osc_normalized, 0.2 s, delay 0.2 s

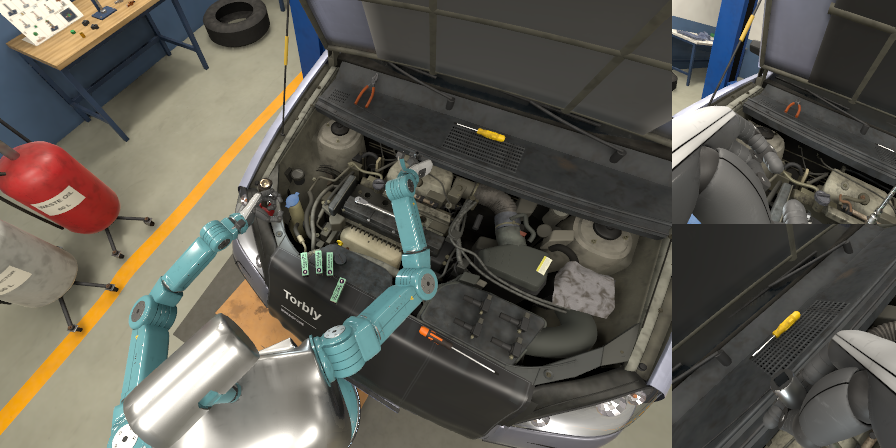R 559 -713 1144, 90 -19 -38, -28 -94 -20, 0, tips 8 52 119, 19 41 120, 6 45 62. L 532 -236 1167, -21 -86 -46, -96 27 -7, 18, tips 18 -24 107, 17 -70 108, 7 -43 74. Base. Camera -35 -241 2006, 46 -13 -88, -38 -92 -7

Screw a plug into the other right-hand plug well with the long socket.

[-0.008, 0.005, -0.021, 0.000, 0.000, 0.000, 0.99, 0.000, 0.000, 0.000, 0.000, 0.000, 0.000, 0.000, 0.000, 0.000, 0.000, 0.000, 0.000, 0.000, 0.000, 0.000, 0.62, 0.000, 0.000, 0.000, 0.000, 0.000, 0.000, 0.000, 0.000, 0.000, 0.000, 0.000, 0.000]
